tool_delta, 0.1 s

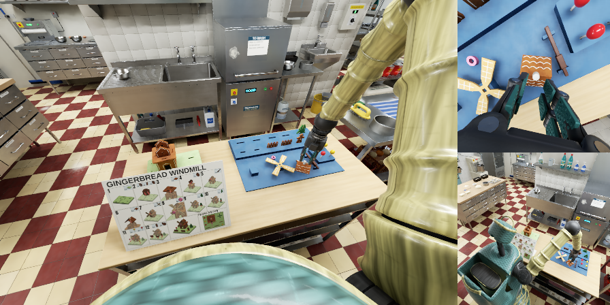R 409 624 580, 0 100 0, 85 0 -52, 32. Base. Head -8 45. Camera 1565, 0 71 70, 100 0 0

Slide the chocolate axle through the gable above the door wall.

R500500505 B500500500 E500500
